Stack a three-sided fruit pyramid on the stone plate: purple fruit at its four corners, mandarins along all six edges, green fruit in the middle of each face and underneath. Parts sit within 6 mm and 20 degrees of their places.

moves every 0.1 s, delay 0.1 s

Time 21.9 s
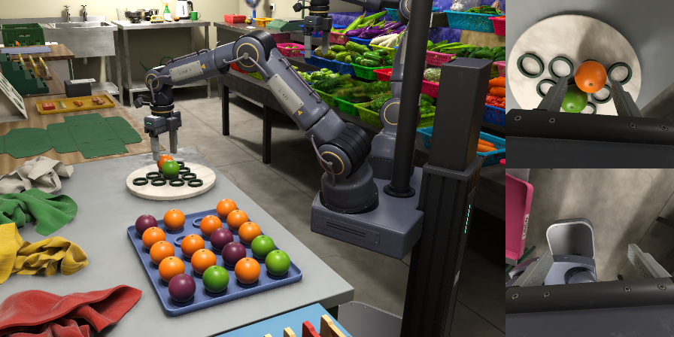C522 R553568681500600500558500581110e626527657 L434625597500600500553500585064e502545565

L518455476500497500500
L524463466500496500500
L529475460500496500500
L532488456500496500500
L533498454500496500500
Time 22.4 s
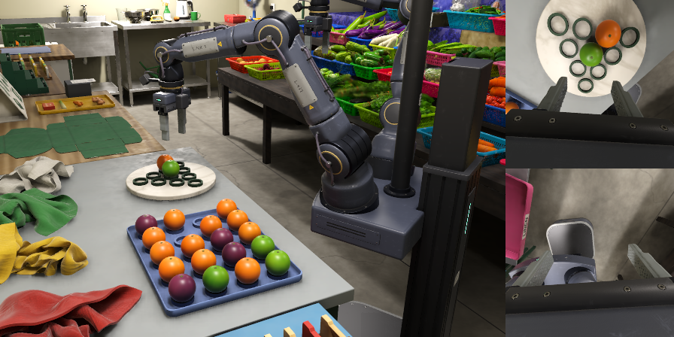C522 R553568681500600500558500581110e626527657 L447609580499600500547500588064e517532550

L533506454500495499500
L533510455500496499500
L532513455499496500500
L533515455500496500500
L533516455500496500500
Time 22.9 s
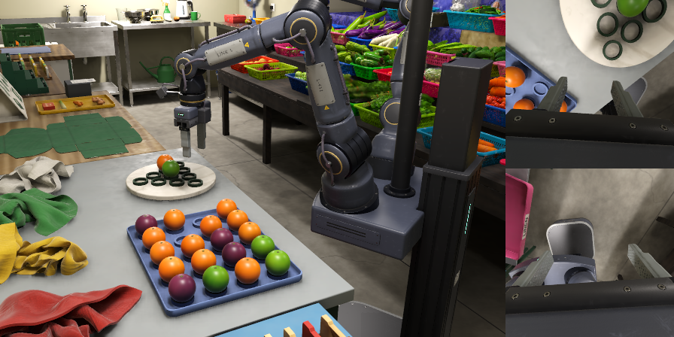C522 R553568681500600500558500581110e626527657 L464615555499600500540500592064e533527531

L532516455500496500500
L532516456499496499500
L531516458499496499500
L527518463500496500500
L522519470500497500500
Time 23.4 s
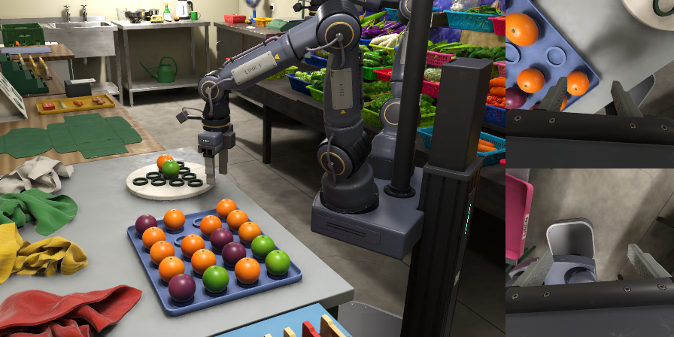C522 R553568681500600500558500581110e625527657 L480624533500600500533500594064e547527519

L513516482500498500500
L506512492
L502507497499499500500
L501502499
hold
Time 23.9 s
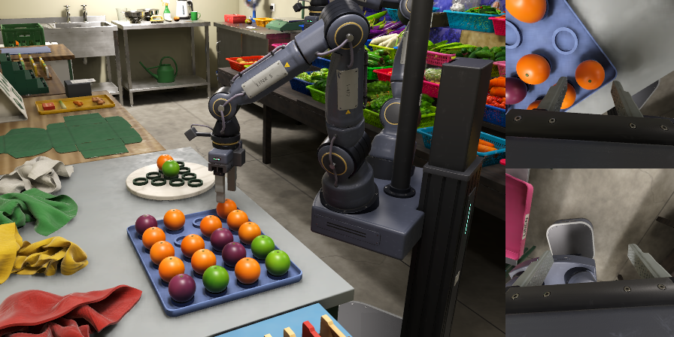C522 R553568681500600500558500581110e625527657 L483630528500600500531500595064e547527519

hold
hold
hold
L500500501
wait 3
L501508499
